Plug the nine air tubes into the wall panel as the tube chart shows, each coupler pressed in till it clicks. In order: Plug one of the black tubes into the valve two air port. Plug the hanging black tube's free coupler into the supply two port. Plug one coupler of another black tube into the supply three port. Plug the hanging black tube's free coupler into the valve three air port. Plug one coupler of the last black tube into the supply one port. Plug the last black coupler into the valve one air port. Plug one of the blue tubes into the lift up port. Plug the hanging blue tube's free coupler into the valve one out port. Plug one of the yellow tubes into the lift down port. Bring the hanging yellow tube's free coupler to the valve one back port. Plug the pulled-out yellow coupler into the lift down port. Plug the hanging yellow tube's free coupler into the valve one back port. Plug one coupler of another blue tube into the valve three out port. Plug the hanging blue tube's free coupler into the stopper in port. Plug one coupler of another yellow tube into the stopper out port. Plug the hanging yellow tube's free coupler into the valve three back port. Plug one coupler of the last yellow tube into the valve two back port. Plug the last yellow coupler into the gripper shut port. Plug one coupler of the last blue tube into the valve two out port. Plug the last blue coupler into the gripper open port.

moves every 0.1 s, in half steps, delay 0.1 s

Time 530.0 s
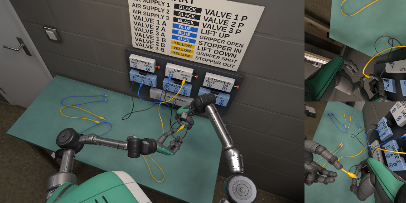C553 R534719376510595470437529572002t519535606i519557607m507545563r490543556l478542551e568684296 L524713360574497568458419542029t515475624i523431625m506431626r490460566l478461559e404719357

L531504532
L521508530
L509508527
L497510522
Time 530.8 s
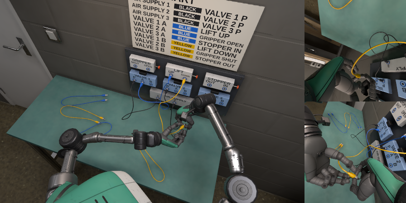C553 R534719376510595470437529572001t519535606i519557607m507545563r490543556l478542551e568684296 L529716370573495568457419540029t515475624i523431625m506431626r490460566l478461559e407721357

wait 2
Lt500497500i500501500m500504499
Lt500495500i500504500m500506499
hold
Lt500496500i500504500m500504500
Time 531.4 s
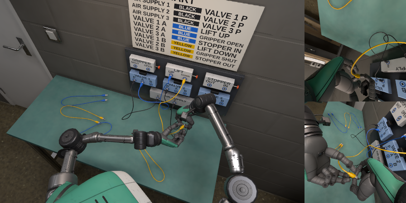C553 R534719376510595470437529572001t519535606i519557607m507545563r490543556l478542551e568684296 L529716371573495568457419540024t515473624i523432625m506434625r490460566l478461559e406721357

Lt500496500i500504500m500504500
Lt500496500m500504500
Lt500496500i500504500m500504500
Lt500496500i500504500m500504500
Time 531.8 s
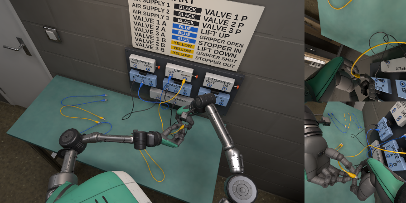C553 R534719376510595470437529572001t519535606i519557607m507545563r490543556l478542551e568684296 L529716370573495568457419540014t515467624i523437625m506440625r490460566l478461559e406721357

Lt500496500i500504500m500504500
Lt500496500i500504500m500505500
Lt500497499i500501500m500501500
Lt501491497i499503499m500503498r500499498l501500499
Lt501485494i499506497m499506496r500500497l501500497
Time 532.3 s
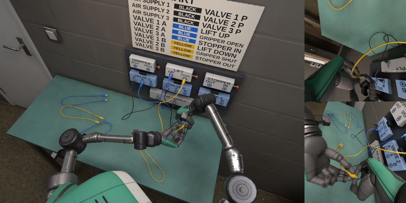C553 R534719376510595470437529572001t519535606i519557607m507545563r490543556l478542551e568684296 L529716370573495568457419540007t515464625i524441626m506444626r490460566l478461559e407721357

Lt501484494i499508497m499508496r500500497
Li499509497m499508496r500500497l501500497
Lm500507497r500500497
Li498510497r500500497l500500498
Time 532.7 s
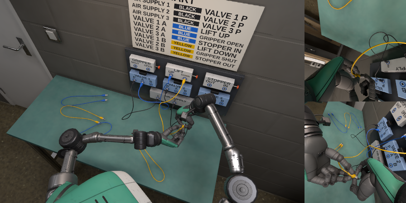C553 R534719376510595470437529572001t519535606i519557607m507545563r490543556l478542551e568684296 L529716370573495568457419540003t516461623i524441625m506445624r490460563l479461556e407721357

Rt500506497i501494496 Lt501487496i498509497m500505498r500500497l500500498
Rt500502499i500498499 Lt501488496m500504498l500499498
Rt500499500i500501500 Lt501489496i498508497r500499497l500499498
Rt500499500i500501500 Lt500490496m500503498l500499498
Rt500498500i500502500
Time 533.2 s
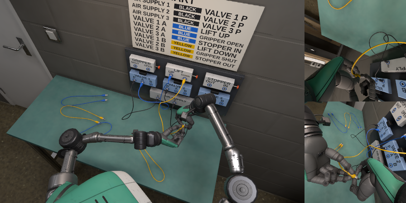C553 R534719376510595470437529572003t519534606i518558608m507545563r490543556l478542551e568684296 L529716370573495568457419540003t516461624i524441625m506446624r490460559l479460553e407721357

Rt500497500i500502500 Lt500491497m500503499r500499499l500499499
Rt500494500i500507500m500499502r500499501l500499501
Rt499494501i499507500m500499505r500497503
Rt499497500i499505500m500500506r500498506l500499504 Li498507498r500499499l500499499
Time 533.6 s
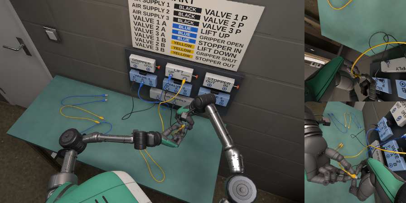C553 R534719376510595470437529572008t519530606i518561608m507545563r490542556l478542551e568684296 L529716370573495568457419540003t515462624i524441625m506445624r490459557l478459551e407721357

Rt499500500m500500506l501497505
Rm500500505r500500503l501498506 Lr499499499
R501498503m500499504r500500502 Lm500502499r499499499
R504494505m500499503r500500502l500501503 L496500502
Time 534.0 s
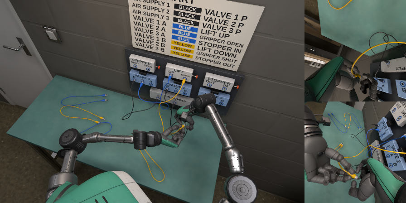C553 R534719376510595470437529572013t518527606i517566608m507544571r490540562l479539556e568684296 L529716370573495568457419540003t516462624i524441626m506445624r490458556l478458551e406721357

R511480517r500500502l500500502 L476500515498494499500
R525466528r500500502 L454502530497488501500
R553468513r500500502 L434502546499482502500
R580480488 L425504553499478502500
